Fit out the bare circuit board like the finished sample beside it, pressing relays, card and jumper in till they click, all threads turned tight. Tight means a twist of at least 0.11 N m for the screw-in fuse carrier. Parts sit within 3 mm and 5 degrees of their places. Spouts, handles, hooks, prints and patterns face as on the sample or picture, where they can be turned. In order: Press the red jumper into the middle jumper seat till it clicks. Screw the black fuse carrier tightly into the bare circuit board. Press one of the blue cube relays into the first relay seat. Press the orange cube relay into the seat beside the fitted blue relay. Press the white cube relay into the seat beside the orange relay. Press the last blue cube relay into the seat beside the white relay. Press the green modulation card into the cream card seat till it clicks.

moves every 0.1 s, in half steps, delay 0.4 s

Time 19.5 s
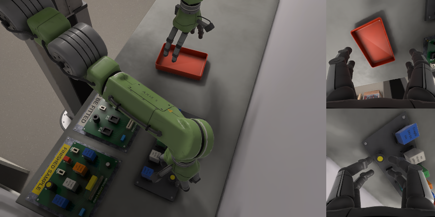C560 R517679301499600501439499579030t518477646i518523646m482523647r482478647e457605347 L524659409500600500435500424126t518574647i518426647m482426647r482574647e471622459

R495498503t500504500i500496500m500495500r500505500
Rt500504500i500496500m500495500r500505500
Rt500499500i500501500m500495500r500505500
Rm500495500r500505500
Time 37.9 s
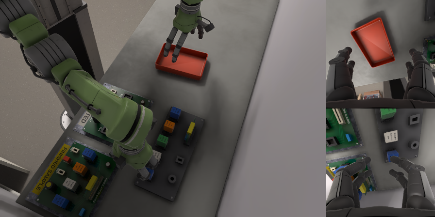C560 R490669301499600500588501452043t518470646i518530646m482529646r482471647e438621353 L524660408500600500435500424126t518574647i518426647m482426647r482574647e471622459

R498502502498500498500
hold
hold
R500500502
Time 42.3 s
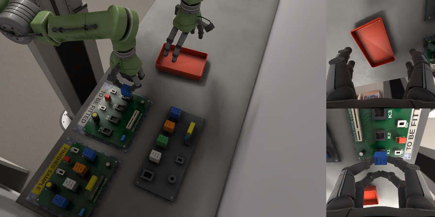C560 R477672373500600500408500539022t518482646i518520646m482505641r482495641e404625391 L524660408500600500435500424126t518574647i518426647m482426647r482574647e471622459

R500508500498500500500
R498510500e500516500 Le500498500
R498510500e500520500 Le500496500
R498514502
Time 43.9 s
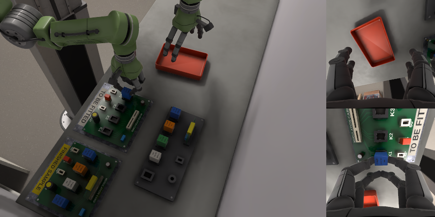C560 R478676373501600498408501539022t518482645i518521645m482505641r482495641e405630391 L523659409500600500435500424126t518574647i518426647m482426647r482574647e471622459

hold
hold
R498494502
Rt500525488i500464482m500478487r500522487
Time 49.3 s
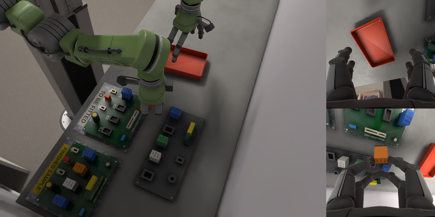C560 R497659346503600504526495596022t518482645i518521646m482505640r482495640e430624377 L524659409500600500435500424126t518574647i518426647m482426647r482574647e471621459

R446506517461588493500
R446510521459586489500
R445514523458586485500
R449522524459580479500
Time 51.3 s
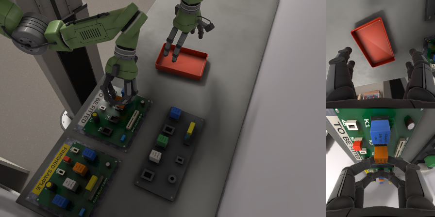C560 R469671355480585451592499462022t518482645i518521646m482505640r482495640e407638392 L524660409500600500435500424126t518574647i518426647m482426647r482574647e471621459

R496532501e494510501
R494534499502500502500e494512501
R495534495
R496528497
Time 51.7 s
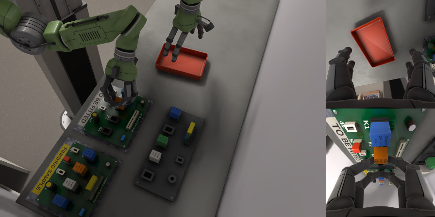C560 R469672355481585450592498462022t518482645i518521645m482505640r482495640e407638392 L523659409500600500435500424126t518574647i518426647m482426647r482574647e471621459

R496524499
R496512499
R498502500
R498496500
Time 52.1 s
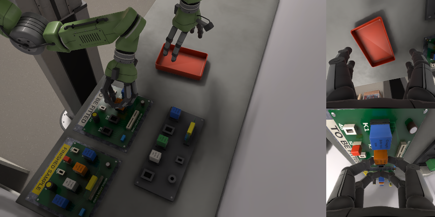C560 R469674355481585451592498462022t517482645i518521645m482505640r482495640e407638392 L523659409500600500435500424126t518574647i518426647m482426647r482574647e471621459

R498494500e498488500
R498494502e500488500
hold
hold
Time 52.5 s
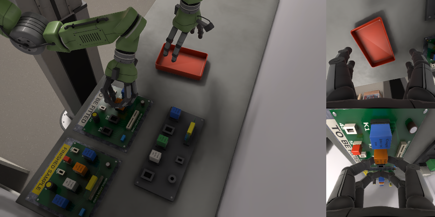C560 R469673355480585452592499462022t518482645i518521645m482505640r482495640e407637392 L524660409500600500435500424126t518574647i518426647m482426647r482574647e471622459

hold
R498498502t500525488i500464482m500479487r500522487
R498500502t500509497i500487496m500492497r500508497
Rt500499500i500500501m500500501r500499500
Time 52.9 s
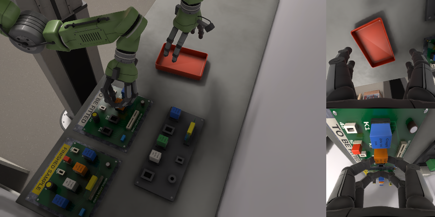C560 R469673355480585451592500462023t518482646i518521646m482505640r482495641e406636392 L524659409500600500435500424126t518574647i518426647m482426647r482574647e471621459

R498496500t500499500i500501500m500501500
R498488500t500499499i500501499m500501499r500499499
R498476498t500499499i500501499m500502499r500499499
R509464483507500497500t500495500i500505500m500508501r500492501
R520458465511500496500t500491501i500508501m500517504r500484504
R536464441517500493500t500493501i500506501m500518505r500483505
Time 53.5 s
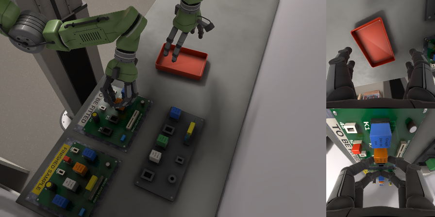C560 R469672355480585451592499462028t518479646i518523646m482507641r482492641e407636392 L524659409500600500435500424126t518574647i518426647m482426647r482574647e471621459

R545476424524500490500m500514504r500486504
R552488417526500488500m500508502
R553494416526500488500t500499500r500496501
R551500415526500488500m500502500r500498500
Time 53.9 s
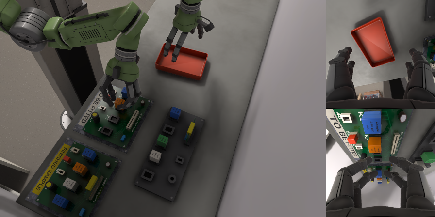C560 R473665348483589458592500462041t518472646i518529647m482521645r482479645e412632390 L524659409500600500435500424126t518574647i518426647m482426647r482574647e471621459

R550504417526500488500m500502500r500498500
R550510419526500488500
R550516419524500488500
R544522428522500488500
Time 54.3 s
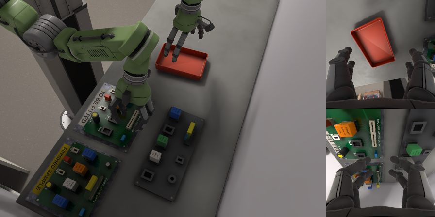C560 R485664331489596476592501461043t518471646i518530647m482528646r482472647e426630378 L524660409500600500435500424126t518574647i518426647m482426647r482574647e471621459

R538526443518500489500
R524528464512500492500
R513524482505500495500
R503516496
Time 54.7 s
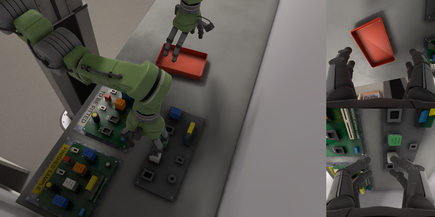C560 R495667315496600494592501461044t518470646i518530647m482530646r482470647e438626363 L524659409500600500435500424126t518574647i518426647m482426647r482574647e471621459

R500508502500500498500
hold
hold
hold
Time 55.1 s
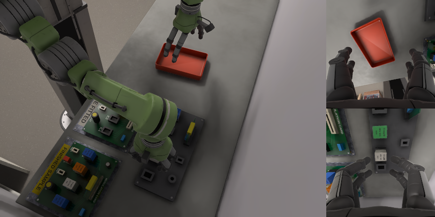C560 R499672309500600500592501461044t518470646i518530647m482530646r482470647e441626357 L524659408500600500435500424126t518574647i518426647m482426647r482574647e471621459

hold
R500512502t500502500i500497500m500498500r500503500
R499524504498500502500t500508500i500491500m500492500r500508500
R497522504t500512500i500488500m500488500r500512500
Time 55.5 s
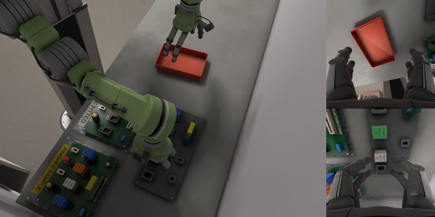C560 R499673309500600500592500461044t518470646i518530647m482530646r482470647e441626357 L524659409500600500435500424126t518574647i518426647m482426647r482574647e471621459

R498510502t500512500i500488500m500488500r500512500
Rt500505500i500495500m500495500r500505500
R498500502t500511495i500482493m500485494r500515494
R498500502t500523488i500465481m500471484r500529483
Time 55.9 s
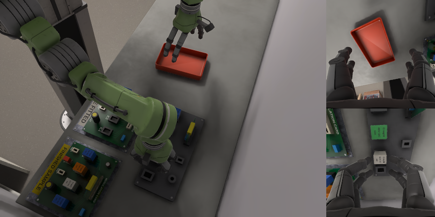C560 R500676309499600500592501461029t518478646i518523647m482523647r482477647e441627358 L524659409500600500435500424126t518574647i518426647m482426647r482574647e471621459

R498498502t500531482i500455471m500463475r500537475
R498484502i500457472m500474482r500526482
R495468505t501533482i500454471m500472482r500528482
R483452515t501532483
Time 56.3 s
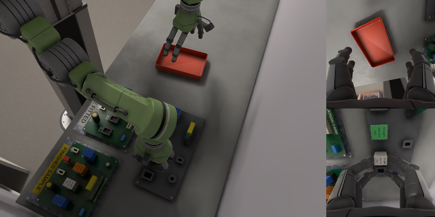C560 R499677309499600499592501461024t518480646i518520647m482506641r482494641e441628358 L524659409500600500435500424126t518574647i518426647m482426647r482574647e471621459

R468442531
R447446550
R430458565
R418474576502498500500
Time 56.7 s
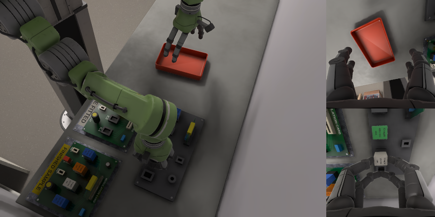C560 R498671310499600499592500461022t519482646i518520646m482505641r482496640e440626358 L524660408500600500435500424126t518574647i518426647m482426647r482574647e471621459

R416486577
R416502579
R420514576
R430526567
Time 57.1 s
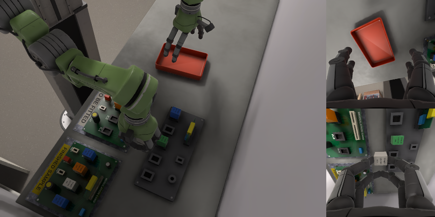C560 R486663323500600499592499461022t519481646i518520646m482505641r482496641e429627368 L524659409500600500435500424126t518574647i518426647m482426647r482574647e471621459

R442534553
R462536534502500500500
R479534519
R490522509
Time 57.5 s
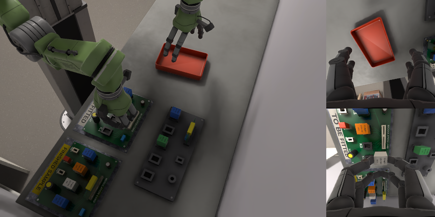C560 R470665338501600499592499461022t519481646i518520646m482505641r482496641e412631382 L524659409500600500435500424126t518574647i518426647m482426647r482574647e471621459

R495510503
hold
hold
hold
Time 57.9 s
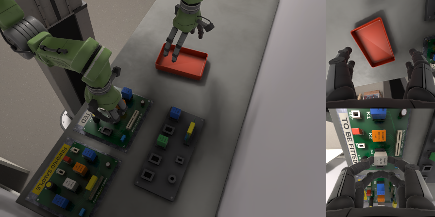C560 R464671343501600500592499461022t519481646i518520646m482505641r482496641e406636386 L524659408500600500435500424126t518574647i518426647m482426647r482574647e471621459

R497506504500500502500
R497512504498498502500
R500514502t499532483i501454470
R500510500i501454470e498502502
R498512502i501454470e495500503
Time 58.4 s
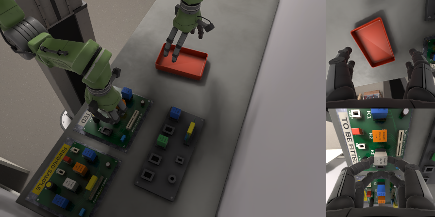C560 R464671343500600500592500461022t519481646i518520646m482505641r482496641e406636386 L524659409500600500435500424126t518574647i518426647m482426647r482574647e471621459

R496518501i501454470e495504503
R496526501i501454470e495510503
R496532501i501454471e493512505
R496534501
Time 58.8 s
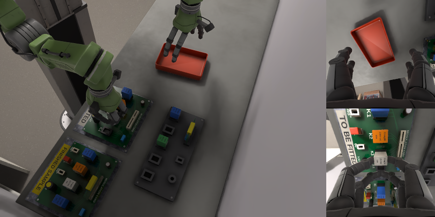C560 R465674343500600499593500462022t518482646i518520646m482505641r482496641e406637387 L524659408500600500435500424126t518574647i518426647m482426647r482574647e471621459

R496534499
R496530501
R496526501
R498514502
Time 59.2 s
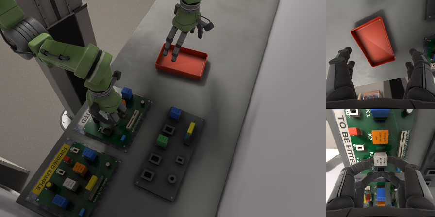C560 R464676343501600499593499462022t518482645i518520646m482505641r482496641e405638387 L523659409500600500435500424126t518574647i518426647m482426647r482574647e471621459

R498502502
R498496500e497486504 Le500502500
R498494502
R498494502
